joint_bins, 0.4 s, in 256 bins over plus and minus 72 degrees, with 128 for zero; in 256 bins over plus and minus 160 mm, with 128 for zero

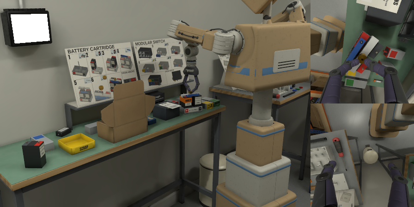R joints -44 136 27 118 -52 16 61, 342 -377 177, 0 0 -100, 0 100 0, 126, tips 0 -74 146, 0 74 147. L joints 102 16 -112 92 -69 10 13, 410 158 138, 1 -1 -100, 89 45 0, 10, tips 0 12 143, 0 -14 145. Torso joints 620. Base. Camera -1066 1301 602, 82 -49 -28, -52 -85 -2

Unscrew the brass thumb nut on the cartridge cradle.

128 128 128 128 128 128 128 255 128 128 128 128 128 128 128 129 128 129 128 127 209 0 128 128 128 128 128 128 128 128 128 128
